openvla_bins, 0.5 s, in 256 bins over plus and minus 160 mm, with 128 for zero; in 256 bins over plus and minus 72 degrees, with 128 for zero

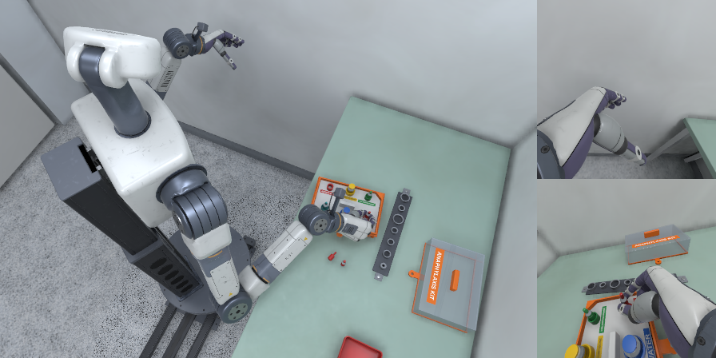R 312 114 1164, 49 -24 84, 78 55 -30, 0, tips 15 37 124, 16 59 125, 7 45 63, -10 43 56, -22 42 51. L -110 -437 1284, 75 41 52, -17 88 -45, 96, tips 15 12 123, 21 -106 124, 4 -106 125, -13 -107 122, -28 -104 102. Base. Camera 1171, -2 -46 -89

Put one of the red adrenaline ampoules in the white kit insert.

128 133 138 128 128 128 0 128 128 128 128 128 128 128 128 128 128 128 128 128 128 128 128 128 128 128 128 128 255 128 128 128 128 128 128 128 128 128 128 128 128 128 128 128 128 128 128
